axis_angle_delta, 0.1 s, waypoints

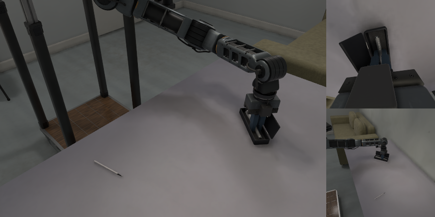R 1002 49 22, 0 -1 -100, -66 -75 0, 10. Camera 1273 -658 648, -56 55 -62, 71 71 -2

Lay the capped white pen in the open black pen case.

position: 0.0 0.0 -0.8; rotation: 0.17 -0.16 -0.97 0.5; gripper: 0.7
